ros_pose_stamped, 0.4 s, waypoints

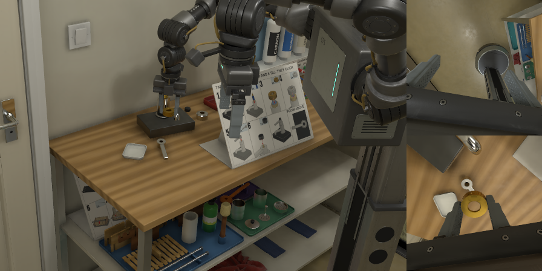R 528 -377 975, 0 0 -100, -98 22 0, 41. L 481 411 1372, 0 0 -100, 0 -100 0, 110. Base. Camera 693 1381 1890, -14 -86 -50, -99 12 8
right_pose: {position: {x: 0.5284, y: -0.3769, z: 0.9748}, orientation: {x: -0.625, y: 0.780, z: 0.000, w: 0.002}}
right_gripper: {position: 0.0407}
left_pose: {position: {x: 0.4813, y: 0.4112, z: 1.3715}, orientation: {x: 1.000, y: 0.000, z: 0.000, w: 0.000}}
left_gripper: {position: 0.1100}
base: {forward: 0.0000, left: 0.0000, turn_left: 0.000}

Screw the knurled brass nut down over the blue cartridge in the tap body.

right_pose: {position: {x: 0.5412, y: -0.5170, z: 1.0521}, orientation: {x: -0.625, y: 0.781, z: -0.001, w: 0.001}}
right_gripper: {position: 0.0307}
left_pose: {position: {x: 0.4812, y: 0.4110, z: 1.3714}, orientation: {x: 1.000, y: 0.000, z: 0.000, w: 0.000}}
base: {forward: 0.0001, left: 0.0000, turn_left: 0.000}
